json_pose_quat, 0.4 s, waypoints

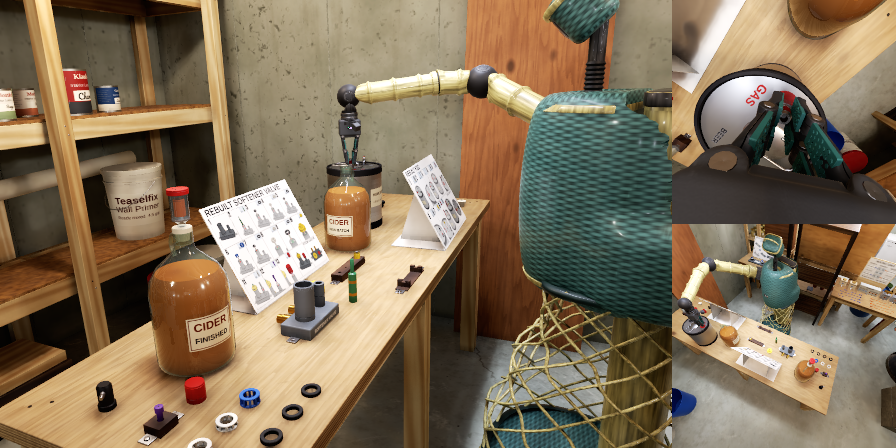R 910 -108 279, 0 0 -100, 73 69 0, 13. Base. Camera -308 1374 564, 64 -72 -27, -76 -65 -4
{"arm": {"position": [0.910, -0.108, 0.279], "rotation": [0.001, 0.395, 0.919, 0.000], "gripper": 0.013}, "base": [0.000, 0.000, 0.000]}

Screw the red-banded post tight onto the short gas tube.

{"arm": {"position": [0.911, -0.109, 0.277], "rotation": [0.001, 0.735, 0.678, -0.004], "gripper": 0.009}}
